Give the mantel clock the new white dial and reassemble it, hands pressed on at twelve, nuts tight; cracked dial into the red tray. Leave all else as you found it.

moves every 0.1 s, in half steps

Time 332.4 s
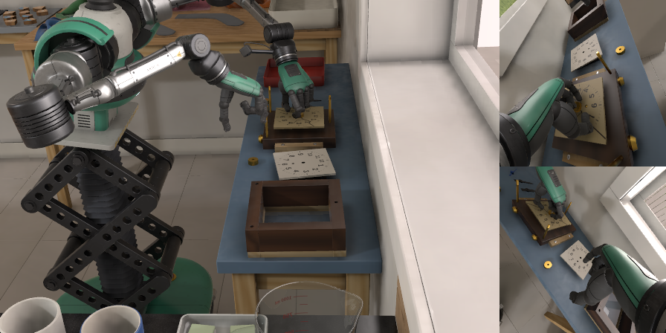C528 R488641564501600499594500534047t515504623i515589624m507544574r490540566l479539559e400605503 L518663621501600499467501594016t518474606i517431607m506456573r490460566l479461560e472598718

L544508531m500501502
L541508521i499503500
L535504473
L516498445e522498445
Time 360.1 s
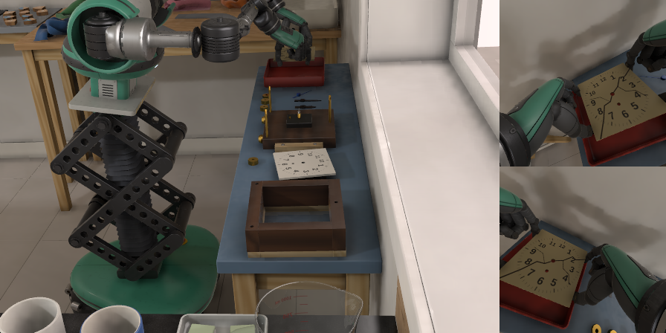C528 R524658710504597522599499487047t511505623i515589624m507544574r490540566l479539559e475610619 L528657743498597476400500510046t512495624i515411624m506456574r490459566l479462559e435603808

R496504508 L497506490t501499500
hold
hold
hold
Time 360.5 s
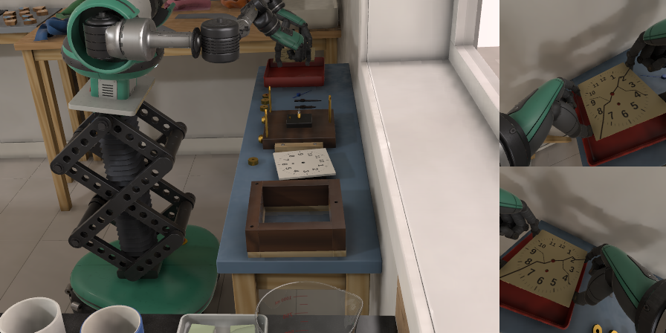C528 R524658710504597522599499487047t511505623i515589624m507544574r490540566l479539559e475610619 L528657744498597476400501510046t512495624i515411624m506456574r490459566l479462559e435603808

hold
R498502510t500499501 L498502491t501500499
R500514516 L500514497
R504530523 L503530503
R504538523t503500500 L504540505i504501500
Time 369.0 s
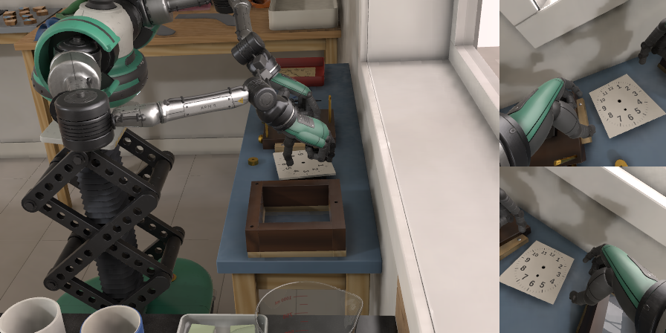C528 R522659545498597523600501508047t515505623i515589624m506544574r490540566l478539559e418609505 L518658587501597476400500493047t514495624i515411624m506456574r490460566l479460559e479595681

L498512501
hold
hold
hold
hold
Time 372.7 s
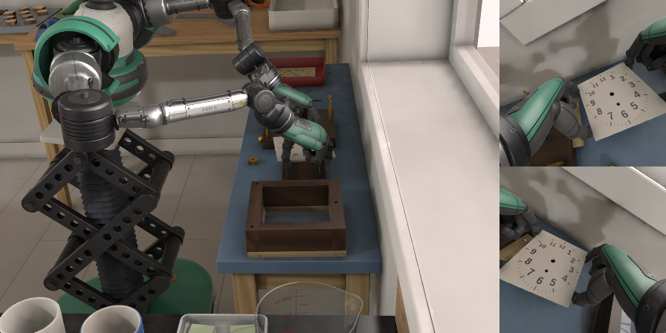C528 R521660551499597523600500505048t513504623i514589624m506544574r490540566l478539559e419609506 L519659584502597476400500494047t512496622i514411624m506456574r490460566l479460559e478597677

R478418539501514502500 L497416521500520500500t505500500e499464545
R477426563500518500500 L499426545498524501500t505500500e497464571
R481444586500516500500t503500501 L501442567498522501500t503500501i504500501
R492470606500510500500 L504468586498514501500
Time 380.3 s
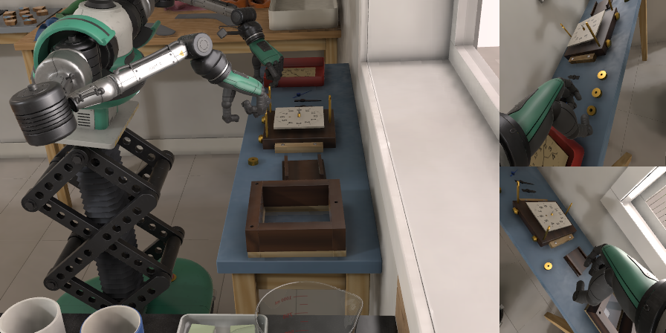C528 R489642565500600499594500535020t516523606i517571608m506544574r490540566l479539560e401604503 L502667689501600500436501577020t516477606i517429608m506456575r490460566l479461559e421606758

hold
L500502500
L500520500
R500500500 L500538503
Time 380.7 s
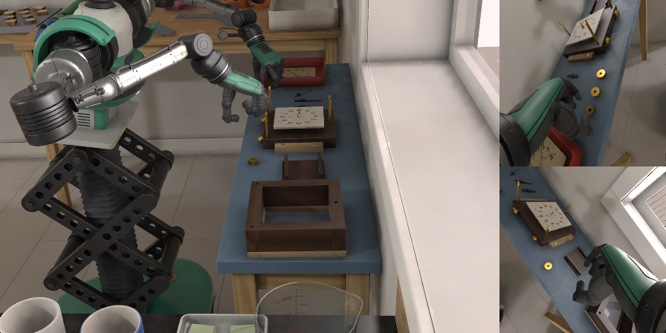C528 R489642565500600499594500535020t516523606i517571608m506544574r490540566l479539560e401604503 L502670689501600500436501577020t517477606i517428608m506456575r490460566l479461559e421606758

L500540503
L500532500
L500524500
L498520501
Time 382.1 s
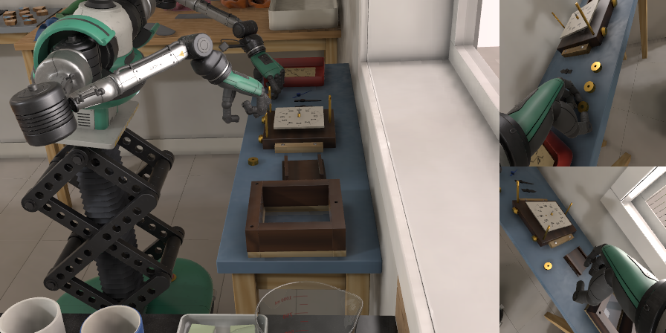C528 R489642565500600499594500535020t516523606i517571608m506544574r490540566l479539560e401604502 L502677689501600500436501577011t517472606i518435607m506456575r490460566l479461559e423607757

Lt500497501i500504501
Lt500497500i500504501
Lt500501499i500501500
Lt501499499i501502499m500500499r500500499
Lt501496498i501504498m500500497r500500497l500500498
Lt501494498i501505498
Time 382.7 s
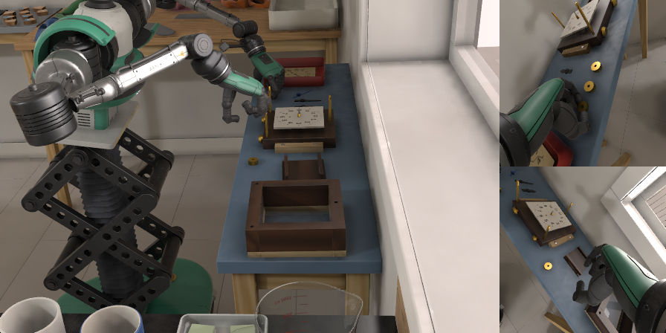C528 R489642565500600499594500535020t516523606i517571608m506544574r490540566l479539560e401604503 L503677689501600500436501577009t518471606i518437607m506456573r490460565l479461559e423607757

Lm500500497r500500497l501500497
Lt500495498i500506498m500500497r500500497
Lm500500497r500500497l501499497
Lm500500497r500500497
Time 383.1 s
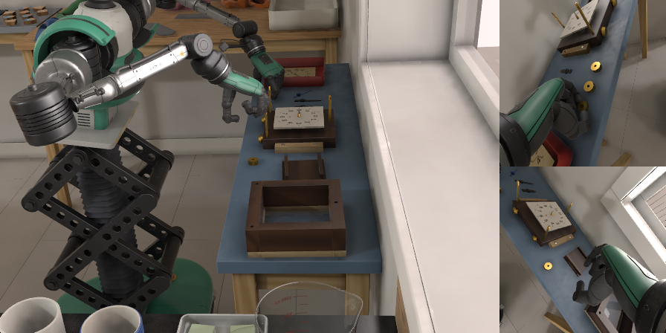C528 R489642565500600499594500535020t516523606i517571608m506544574r490540566l479539560e401604503 L502677689501600500436501577008t518470606i518437607m506456569r491460562l480461555e423607757

hold
L498494501i501506498m500500497r500500497l500500498
L500478500
L503462487500498500500m500500497r499499498l500499498
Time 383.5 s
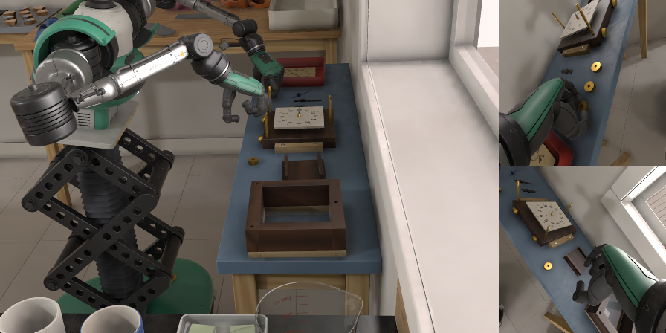C528 R489642565500600499594500535020t516523606i517571608m506544574r490540566l479539560e401604503 L502676689501600500436500577008t518470606i518437607m506456566r491460558l479460553e423607757

L508450470500494500500
L514442449500490500500i501507497m500499498r499499499l500499499
L520436434500488500500
L524430425500486500500m500499498r500499499l499499499e563468479
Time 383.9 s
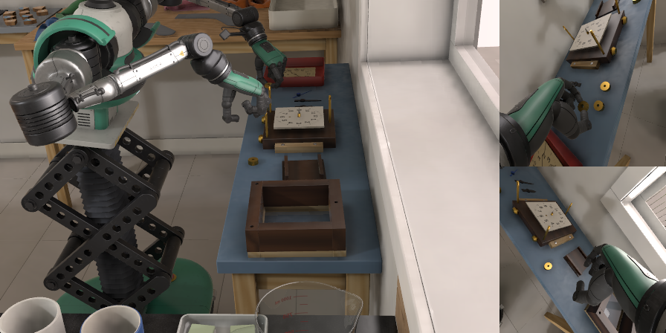C528 R489642565500600499594500535020t516523606i517571608m506544574r490540566l479539560e401604503 L505664679501600500431500573008t518470606i518437607m506456564r490459557l479459552e429604756

L523428421500486500500e566458473
L524430420500486500500
L523436418500486500500r500498499
L526454413500484500500
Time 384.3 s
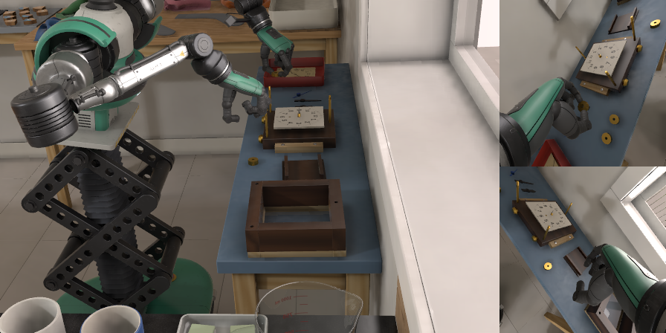C528 R489642565500600499594500535020t516523606i517571608m506544574r490540566l479539560e401605502 L510650662500600500424500565009t518470606i518437607m506455562r490458556l478458551e443596748

L528486406500482500500
L529514400499482498500
L529526400499482498500e577484417
L528532403499482498500e570488413
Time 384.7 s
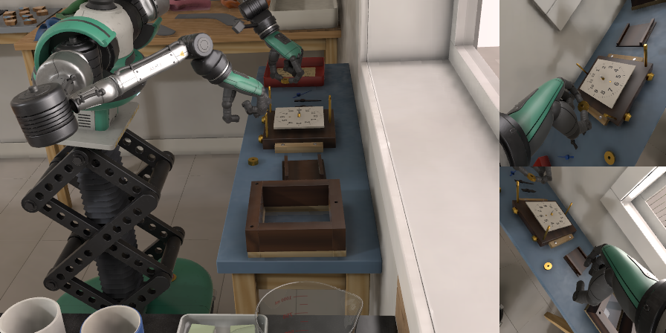C528 R489642565500600499594500535020t516523606i517571608m506544574r490540566l479539560e401604503 L516650642500600500417500555009t518470606i518437607m506455562r490457556l478458551e460590733

L528532403499482498500e565496406
L525532411499482498500e555504410
L522526427499486498500
L514516452499490498500
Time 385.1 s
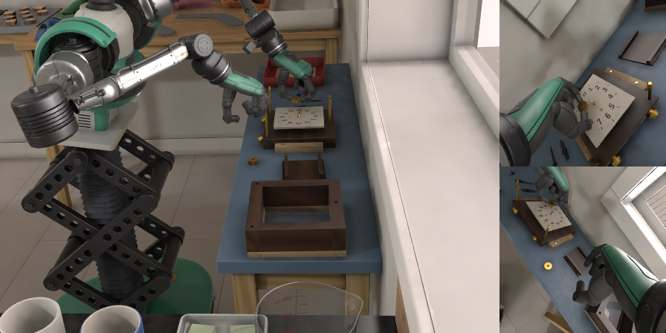C528 R489642565500600499594500535020t516523606i517571608m506544574r490540566l479539560e401605503 L521656623500600500411500545009t518470606i518437607m506455562r490457556l478458551e472590715

L506508479
hold
hold
hold
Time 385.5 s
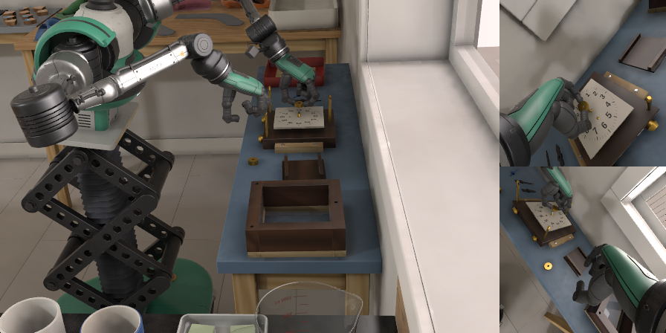C528 R489642565500600499594500535020t516523606i517571608m506544574r490540566l479539560e401605502 L522657621500600499410501543009t518470606i518437607m506455562r490457556l478458551e473591711

hold
L498506501
L498510504
L500512503
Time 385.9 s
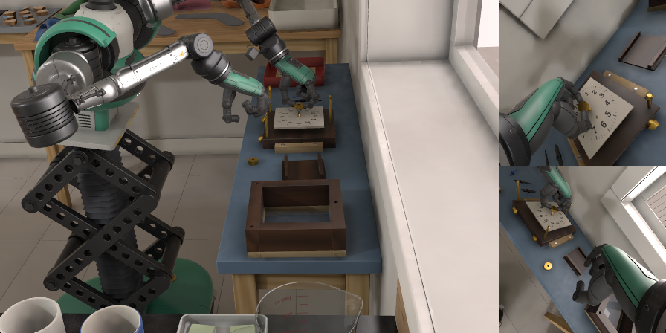C528 R489642565500600499594500535020t516523606i517571608m506544574r490540566l479539560e401605502 L522659621500600499410501543009t518470606i518437607m506455562r490457556l478458551e473592712

L501510502
L500510500
L500510500
L500510500
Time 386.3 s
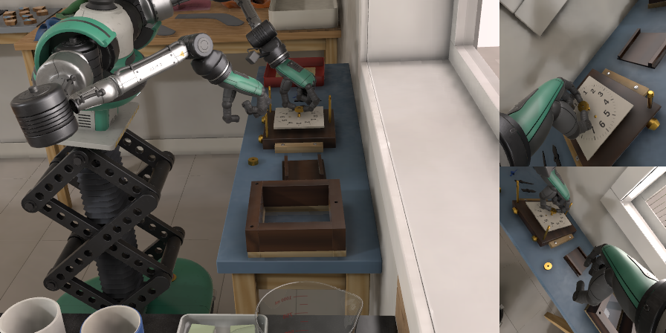C528 R489642565500600499594500535020t516523606i517571608m506544574r490540566l479539560e401605502 L522661621501600499410501543009t518470606i518437607m506455562r490457556l478458551e474593712

L500510500
L498510501
L498508501
L500506500
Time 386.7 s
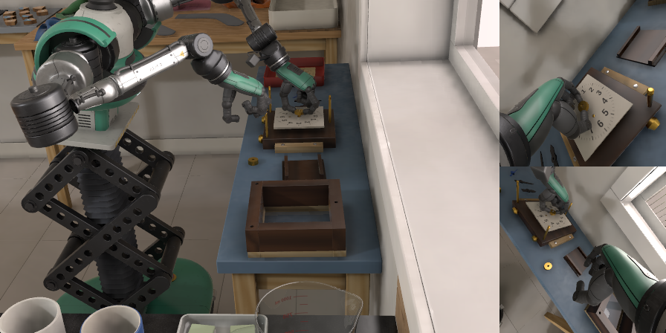C528 R489642565500600499594500535020t516523606i517571608m506544574r490540566l479539560e401605502 L522663621500600499410501543009t518470606i518437607m506455562r490457556l478458551e474594712

L500506500
L500504500t499496499l501500500
hold
hold
L499500498t500493497i502508496m500500501
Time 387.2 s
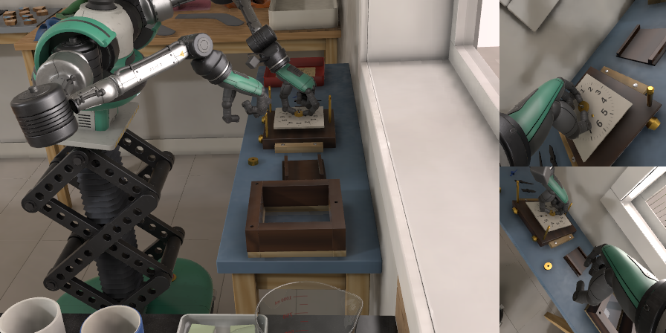C528 R489642565500600499594500535020t516523606i517571608m506544574r490540566l479539560e401605502 L522664621501600499410501543009t517470607i518437607m506455562r490457556l478458551e474594711

Lt501487494i503513493m500500502r500500501l500500501
L499500498501502502500t501483491i503517490m500500501
hold
L497500497500502500500t502482491i501518490r500500499
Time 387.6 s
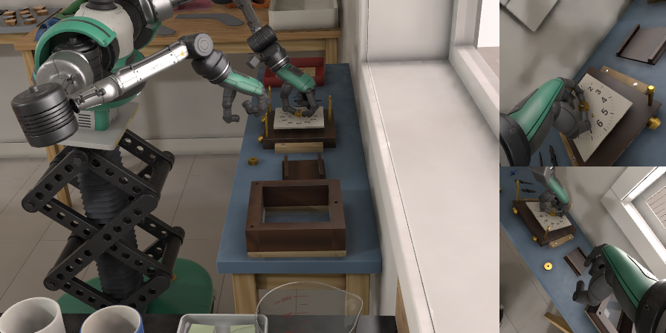C528 R489642565500600499594500535020t516523606i517571608m506544574r490540566l479539560e401605503 L522664621500600500410500543008t516470606i524438607m506455564r490457557l478458552e474594711

L497500497500508500500m500500499l501500499
L499500498500536500500e493494514
L501502502500566500500e490492522
L503502500500580500500
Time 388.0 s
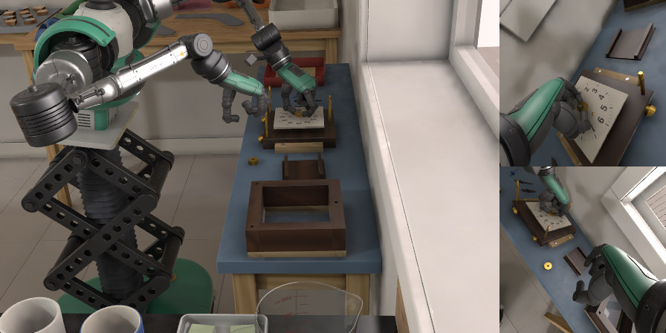C528 R489642565500600499594500535020t516523606i517571608m506544574r490540566l479539560e401604502 L522664621500600500423500564008t517470607i518437608m506455563r490457556l478458551e473593713

L502502499500578500500
L502502499500576500500
L502500499498554501500
L500500500497526500500
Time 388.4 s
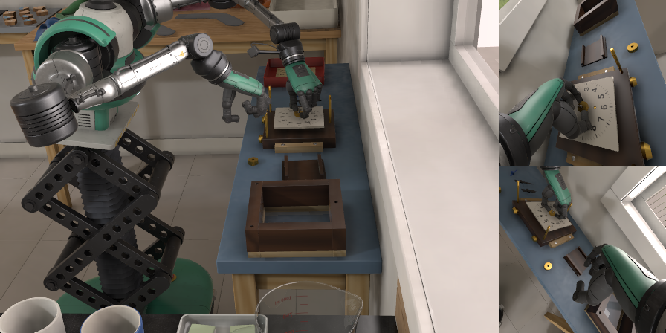C528 R489642565500600499594500535020t516523606i517571608m506544574r490540566l479539560e401604502 L522664620500600500464500593008t518470607i518437608m506455563r490457556l478458551e473600715

hold
L500500500500500500500
Lt502483492i504517490
Lt501492497i502508496
Lt500501500i500500501
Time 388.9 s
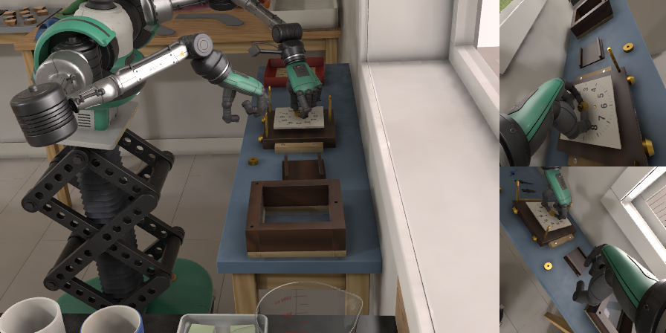C528 R489642565500600499594500535020t516523606i517571608m506544574r490540566l479539560e401604503 L522664620500600500467500594008t518470607i518437608m506455563r490457556l478458551e473600715

Li500499500
L500498500t500502500i500498500
Lt500502500i500497500
Lt499504500i499496500
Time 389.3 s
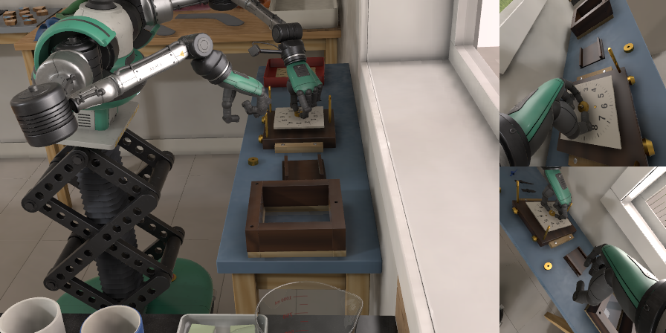C528 R489642565500600499594500535020t516523606i517571608m506544574r490540566l479539560e401604503 L522664620500600500466500594013t518473607i518434609m506455563r490457556l478458551e473600715

Lt499504499i499496499m500501505r500502504l500502504
Lt499502499m500501506r500501504l500501503
Lm500500507r500502507l500502506
Lm500500506l500501503
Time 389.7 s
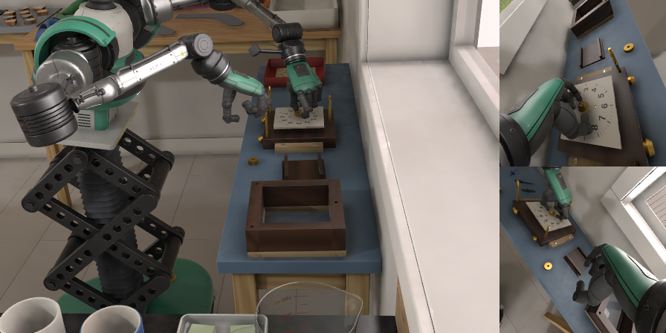C528 R489642565500600499594500535020t516523606i517571608m506544574r490540566l479539560e401604503 L522664620500600500466500594017t517475606i517431608m506456570r490459562l478460556e473600715

Lm500500505r500500504l500500502
L497500500r500500502l501500502
Lm500500502r500500502
Ll500500502
Lr500500501l500500502
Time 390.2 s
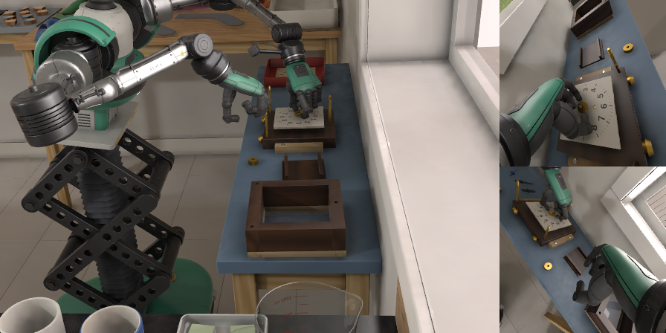C528 R489642565500600499594500535020t516523606i517571608m506544574r490540566l479539560e401604503 L522664620500600500466500594016t517475606i517431608m506456574r490459565l479461559e473600715

hold
L497500500
L488504495
L481506487
L488504471
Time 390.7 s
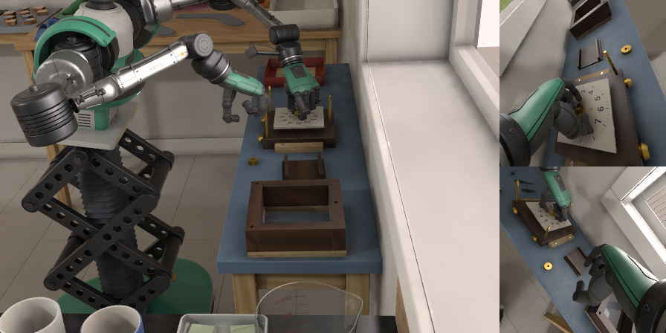C528 R489642565500600499594500535020t516523606i517571608m506544574r490540566l479539560e401604503 L520664618500600500466500594017t517475606i517431608m506456574r490459566l479461560e473600715

L497502466
L513498497
L528498524
L545500517t498499500
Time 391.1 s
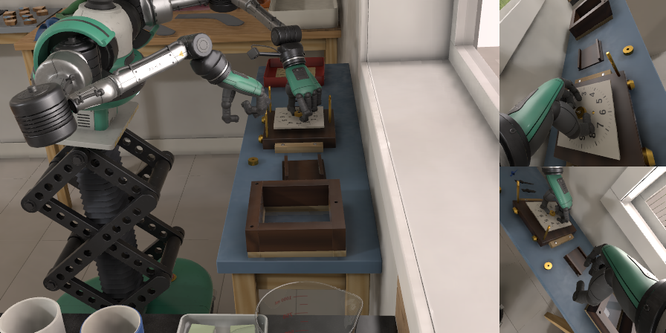C528 R489642565500600499594500535020t516523606i517571608m506544574r490540566l479539560e401604502 L522665618500600500466500594018t520477607i517431608m506456574r490459566l479461560e474601713

L546498508t496498500
L518498534t495496499
L484500555
L471500524t500499499
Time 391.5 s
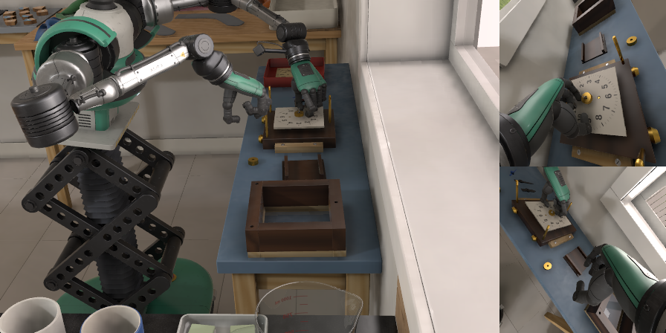C528 R489642565500600499594500535020t516523606i517571608m506544574r490540566l479539560e401604503 L524665625501600500466501594015t515474606i517431608m506456574r490459566l479461560e472603717

L466498487t501501500e498486501
L456500485i500501500e495480507
L455500490e493484511
L485500463i501506498
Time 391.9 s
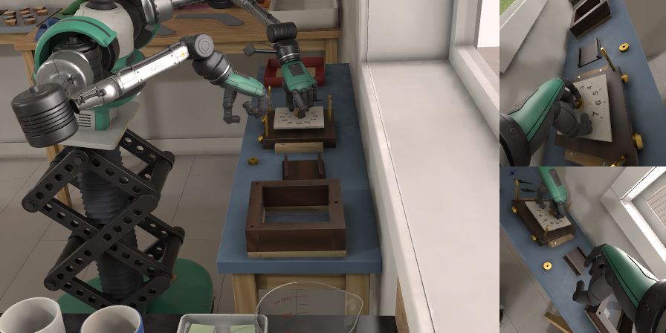C528 R490642565500600499594500535020t516523606i517571608m506544574r490540566l479539560e401604502 L519664622501600499466501594018t516475606i516427609m507456573r490459566l479461560e472600719

L505506441i501508498
L522508474i501503499
L532502513i500499500
L544498515
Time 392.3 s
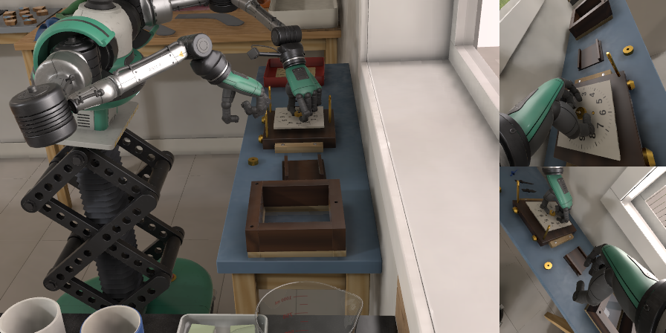C528 R489642565500600499594500535020t516523606i517571608m506544574r490540566l479539560e401604503 L522665618500600500466500594018t520478607i517432607m506456574r490459566l479461560e474602713

L546498511t496497499
L520500536
L485500554t498497498e477494553
L471498524t500499500
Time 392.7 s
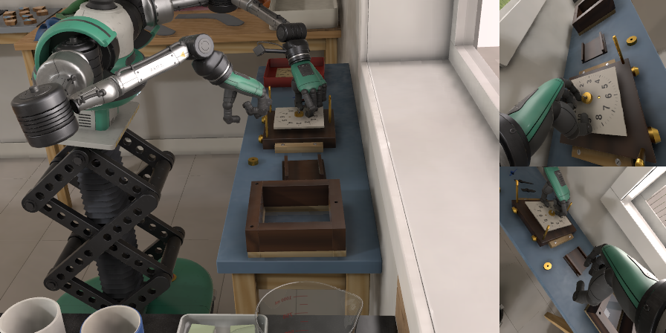C528 R490642565500600499594500535020t516523606i517571608m506544574r490540566l479539560e401604503 L524665625501600500466501594016t516474606i517431607m506456574r490459566l479461560e472603717

L464498485t501500500
L456500485
L455502490i501504499
L485500463i501506499
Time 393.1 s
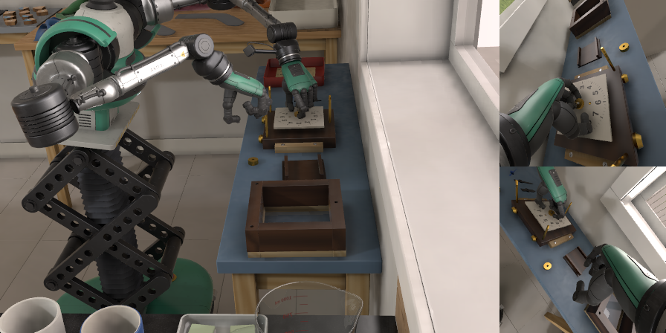C528 R490642565500600499594500535020t516523606i517571608m506544574r490540566l479539560e401604502 L519664622501600500465501594018t517475606i517427609m507456573r490459566l479461560e472601719

L505504441i501508498e525498443
L515506472i500504499
L532500513i500499500
L546500514t498499500
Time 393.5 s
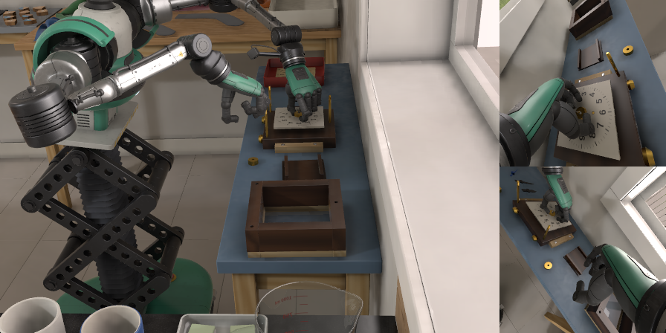C528 R489642565500600499594500535020t516523606i517571608m506544574r490540566l479539560e401604503 L522665618500600500466500594017t521477607i517432607m506456574r490459566l479461560e474601713

L546498508t496498500
L518498534t495496499
L484502553
L471500524t500499499
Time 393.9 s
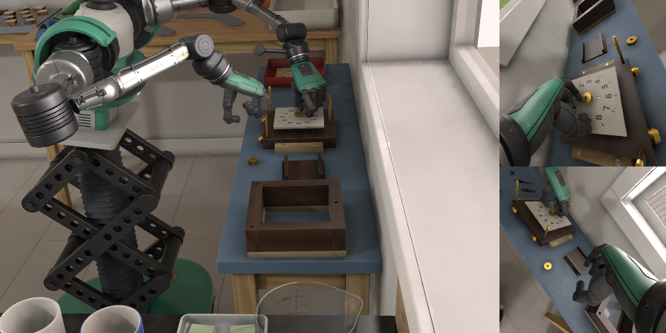C528 R489642565500600499594500535020t516523606i517571608m506544574r490540566l479539560e401604503 L524665625501600500466501594015t516474606i517431607m506456574r490459566l479461560e472603717

L466498487t501501500e498486501
L456498485t501501500
L455500490i501504499
L485500463i501506499
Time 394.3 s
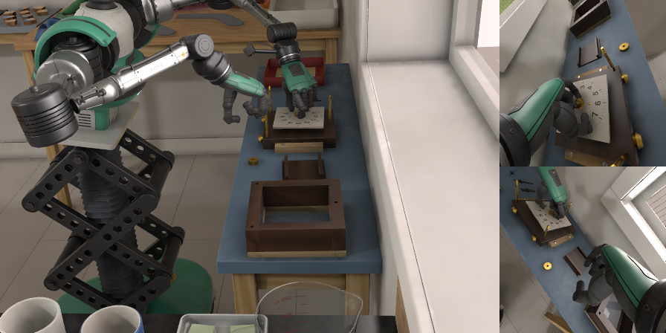C528 R490642565500600499594500535020t516523606i517571608m506544574r490540566l479539560e401604502 L519664622501600500465501594018t517475606i517427609m507456573r490459566l479461560e472601719

L505504441i501508498
L515506472i500504499
L530500511i500499500
L546500514
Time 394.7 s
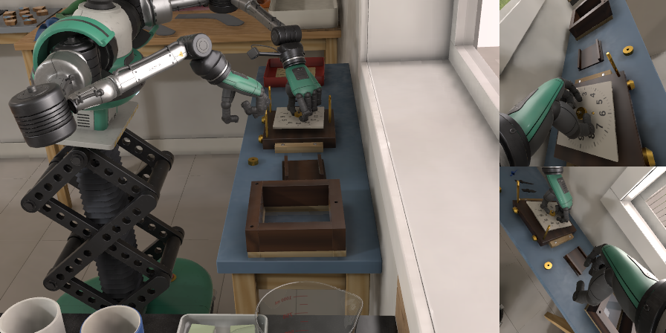C528 R489642565500600499594500535020t516523606i517571608m506544574r490540566l479539560e401604503 L522664618500600500466500594018t520478607i517432608m506456574r490459566l479461560e474602713

L546500511t496497499
L517500536e491500523
L484502553e477490553
L471498524
